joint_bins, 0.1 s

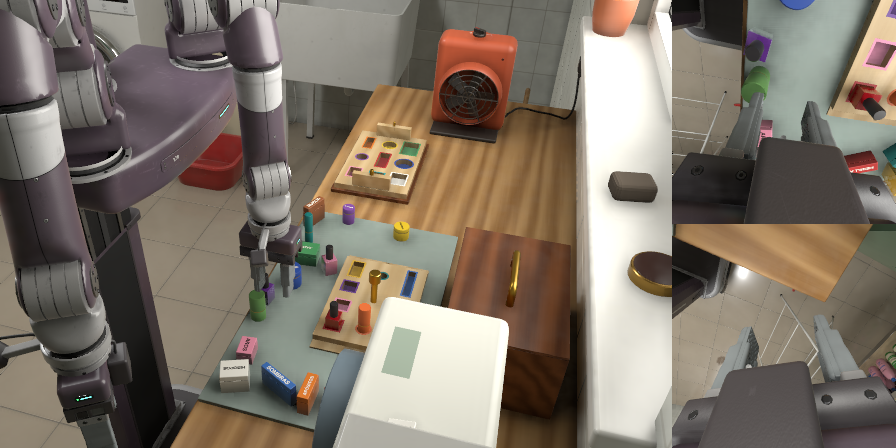R joints 58 31 25 111 0 13 -93, 234 -470 1062, 0 0 -100, 57 -82 0, 60. L joints -48 44 42 89 -3 4 142, 280 -57 947, 0 0 -100, 100 2 0, 42. Torso joints 924. Base. Camera 635 -853 1722, -23 77 -60, 95 30 1

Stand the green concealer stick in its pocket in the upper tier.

128 128 128 128 128 128 128 163 123 127 131 129 127 125 134 114 128 128 128 128
